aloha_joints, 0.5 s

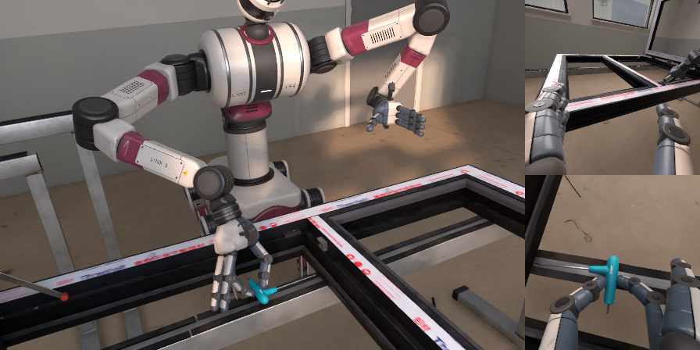R joints 115 49 76 96 -121 -47 136, 763 -242 649, 48 13 -87, 27 -96 0, 13, tips 0 -18 145, 23 87 141, 0 12 146, -23 88 141. L joints 154 40 -42 144 -86 106 65, 469 335 811, 90 -42 -13, -43 -90 2, 126, tips 0 76 145, 23 -74 147, 0 -74 147, -23 -74 147. Torso joints 36. Camera 1382 -423 1185, -86 30 -41, 36 93 -8
[2.686, 0.698, -0.740, 2.511, -1.497, 1.857, 1.129, 1.00, 0.000, 0.076, 0.145, 0.023, -0.074, 0.147, 0.000, -0.074, 0.147, -0.023, -0.074, 0.147, 2.002, 0.848, 1.330, 1.674, -2.107, -0.824, 2.368, 0.10, 0.000, -0.018, 0.145, 0.023, 0.087, 0.141, 0.000, 0.012, 0.146, -0.023, 0.088, 0.141, 0.036]

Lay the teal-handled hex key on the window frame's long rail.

[2.687, 0.698, -0.740, 2.511, -1.497, 1.857, 1.130, 1.00, 0.000, 0.076, 0.145, 0.023, -0.074, 0.147, 0.000, -0.074, 0.147, -0.023, -0.074, 0.147, 2.140, 0.856, 1.385, 1.804, -2.027, -1.009, 2.425, 0.00, 0.000, -0.012, 0.143, 0.023, 0.087, 0.141, 0.000, 0.003, 0.143, -0.023, 0.085, 0.142, 0.036]
